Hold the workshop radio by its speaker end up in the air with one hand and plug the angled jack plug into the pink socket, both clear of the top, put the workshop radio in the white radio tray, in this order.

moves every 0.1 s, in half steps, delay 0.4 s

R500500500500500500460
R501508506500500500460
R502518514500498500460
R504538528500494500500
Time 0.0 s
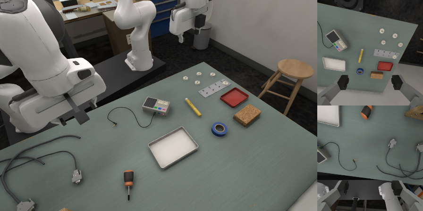C547 R436588326500600500425500434080e335498377 L528575413500600500575500566080e457498507

R506560545500492500460
R507578556500490500474
R508584562500490500500
R507584563500490500500
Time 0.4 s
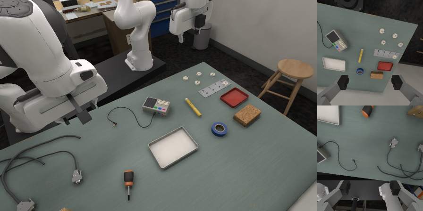C547 R437590328500600500426500433063e336498377 L528575413500600500575500566080e457498507

R507586563500490500500
R507586563500488497500
R507586563500488497500
R506578558500490500500
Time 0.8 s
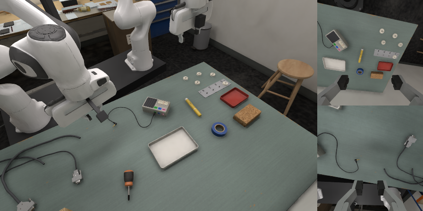C547 R438608340499600500431500428027e340498376 L528575413500600500575500566080e457498507

R507568550500492500500
R505550536500494497500
R502530524501496498500
R501514511
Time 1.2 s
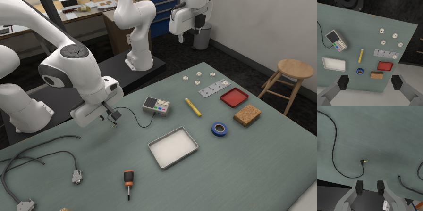C547 R440626354500600500437500422027e350500373 L528575413500600500575500566080e457498507

hold
R502502501
R500500500
hold
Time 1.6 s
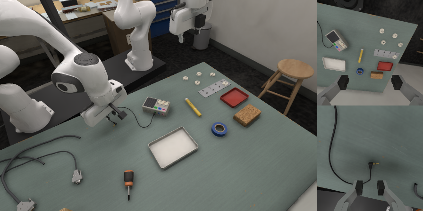C547 R440636361500600500440500420027e359503371 L528575413500600500575500566080e457498507

hold
R500502500500498500500
R498512499
R496522499500496500500
R496530499500494500500
R496532499
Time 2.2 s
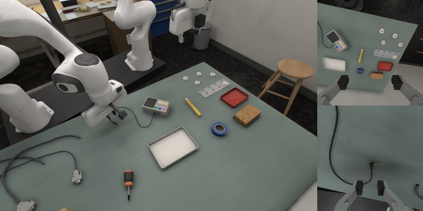C547 R441636362500600500440500420027e359503371 L528575413500600500575500566080e457498507

R496530499500498500500
R497522500
R500514500
R500510500
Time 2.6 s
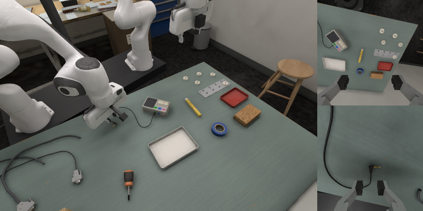C547 R440640362500600500443500418027e363505369 L528575413500600500575500566080e457498507

R500508500
R500504500
hold
R500500500500500500474
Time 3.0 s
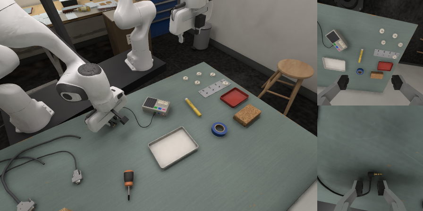C547 R439646362500600500444500417027e367507367 L528575413500600500575500566080e457498507

hold
hold
hold
hold
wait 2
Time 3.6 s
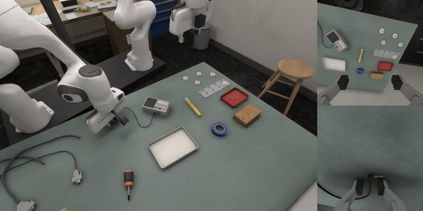C547 R439647362500600500444500417027e367508367 L528575413500600500575500566080e457498507

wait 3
R500488500 L495502494501506506460
R500470500 L487504485500512513460
R504444501498498499500 L475508470499522522460
R512424504498494496500 L465510460497530533500
R533412510493490490500 L458512453495536539500
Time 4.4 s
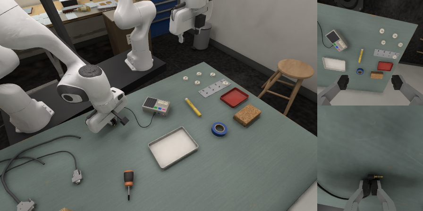C547 R439647362500600500444500417006e367508367 L528575413500600500575500566080e457498507

R552410517489484484500 L455514447491540544460
R567414524486478479500 L453514446487540546480
R579420525484476475500 L454514445485538546500
R582428528480474474500 L453512446482536547500
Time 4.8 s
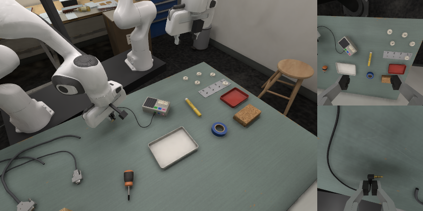C547 R441635362502600499445501416006e358503371 L523577407484599500584513553066e463497502

R582430528480474474500 L453512446479534547500
R582432528480476474500 L453514446475532546500
R580434527478476476500 L452514448473528545500
R570442524479478479500 L450518454477524540500
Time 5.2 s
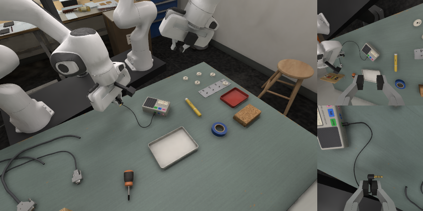C547 R455616367518598491459499409006e351500376 L512579395453588502586546523024e472498488

R558450520481484483500 L450520464479518534500
R540466513487488487500 L454520475483510525500
R524480508493492492500 L464518485488506516500
R510490503 L473512492
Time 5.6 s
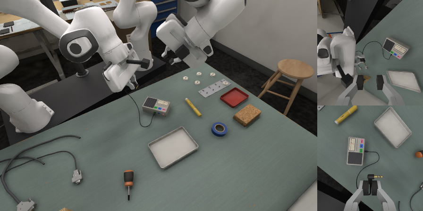C547 R473601373538590480476489404006e353501376 L502582383426568503567574492024e479502474

L487506497
L497502500
R500500500498500499500
R500500500
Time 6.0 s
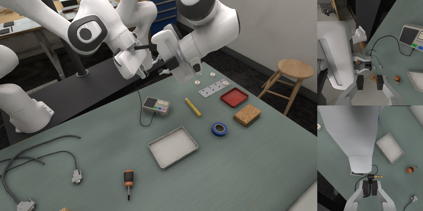C547 R482593376549584475484480403006e355502376 L492586377415553504550583475024e482505467

R499500502500500500500
hold
hold
L494504501
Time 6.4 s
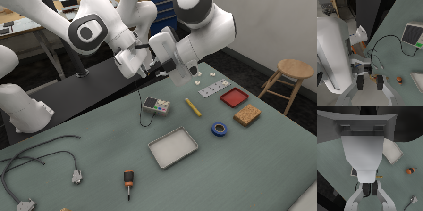C547 R483592376550583475484480403006e355502376 L490587377415552504550583474024e482505467

L489506501
L482510501
L479512501
L482512501
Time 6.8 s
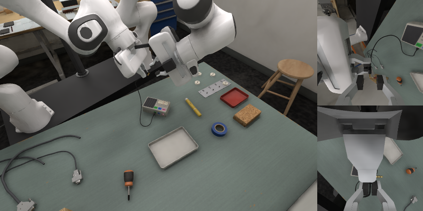C547 R483592376550583475484480403006e355502376 L490587377415552504550583475024e482505467

L489506501
hold
hold
L500500500500500500476
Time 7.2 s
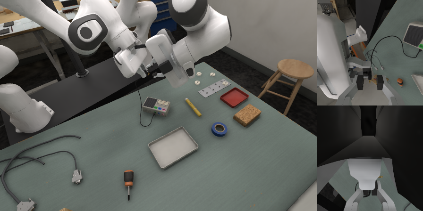C547 R483592376550583475484480403006e355502376 L487590377415552504550583475024e481505467

hold
hold
hold
hold
hold
